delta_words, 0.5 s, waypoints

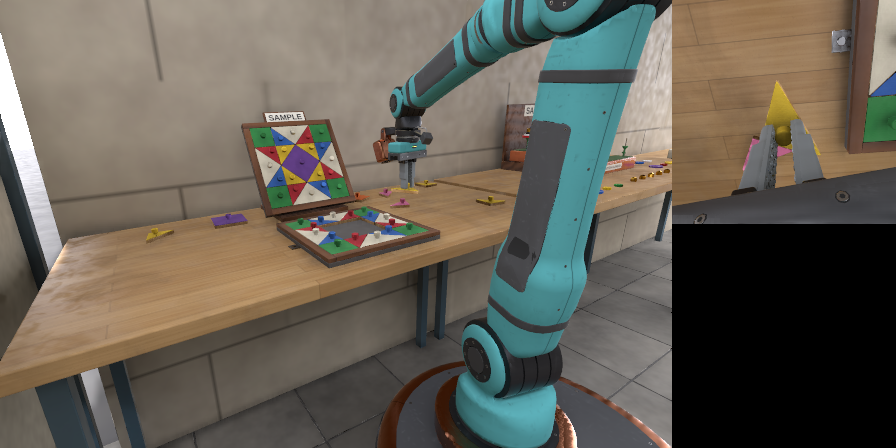R 199 199 1011, 1 100 0, -80 1 -60, 15. Camera 286, -1 29 96, 100 4 0

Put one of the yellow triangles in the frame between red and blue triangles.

R left 127 down 9 near 98 ccw 16 close 3
